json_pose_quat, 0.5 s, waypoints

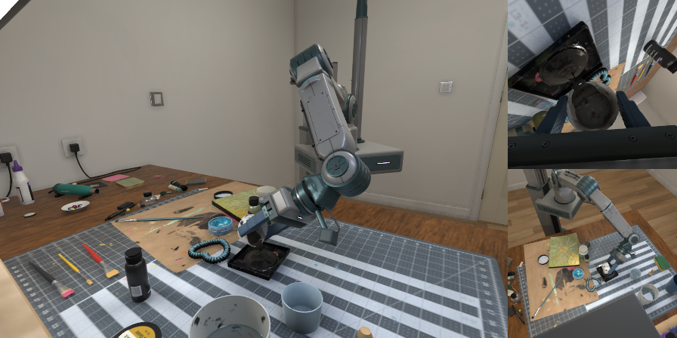R 547 -421 74, -34 -71 -62, 53 -68 50, 66. Camera 1035 -483 344, -96 13 -25, 14 99 -5
{"arm": {"position": [0.547, -0.421, 0.074], "rotation": [0.346, 0.877, 0.196, -0.269], "gripper": 0.066}}

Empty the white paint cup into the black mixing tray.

{"arm": {"position": [0.554, -0.416, 0.076], "rotation": [0.403, 0.803, 0.208, -0.386], "gripper": 0.061}}
